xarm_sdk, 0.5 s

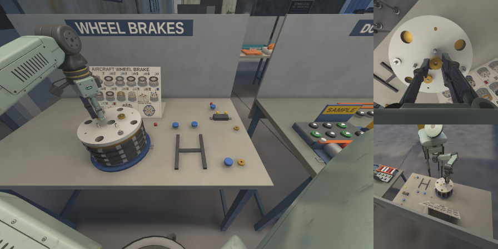R 765 -4 206, 0 0 -100, 95 31 0, 27. Base. Head -34 40. Camera 226 -48 508, 63 -43 -64, -56 -83 0
arm.set_servo_cartesian([764.6, -4.0, 206.0, 179.8, 0.0, 108.0])
arm.set_gripper_position(195)
base.move(0.0, 0.0, 0.0)
head.move(-34.3, 40.0)

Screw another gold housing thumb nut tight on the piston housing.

arm.set_servo_cartesian([760.0, 6.6, 203.9, 179.8, 0.0, 108.0])
arm.set_gripper_position(179)
base.move(0.1, 0.2, 0.0)
